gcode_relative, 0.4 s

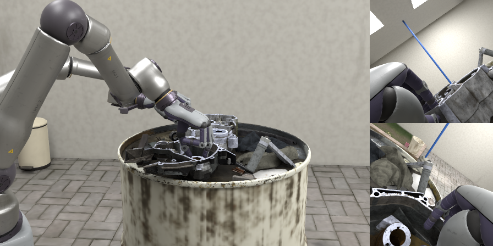R 500 -392 943, 3 -5 -100, 51 -86 6, 8, tips 17 30 137, 24 72 138, 5 37 99, -11 30 88. L 715 -127 942, 35 -62 -70, -32 62 -71, 4, tips 15 -43 136, 23 -61 138, 5 -65 138, -13 -70 133. Camera -396 -1260 1376, 68 69 -27, 71 -70 -1

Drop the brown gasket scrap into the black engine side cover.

T1 G91 G1 X0.1 Y1.1 Z6.2 A0.0 B0.0 C0.0 S8.1
T2 G91 G1 X0.0 Y0.0 Z0.0 A0.0 B0.0 C0.0 S0.0
T2 M100 (thumb) -8.9 19.1 9.1
T2 M100 (index) 2.0 -14.9 7.8
T2 M100 (middle) 0.0 -10.9 6.0
T2 M100 (ring) 0.0 -3.2 1.2
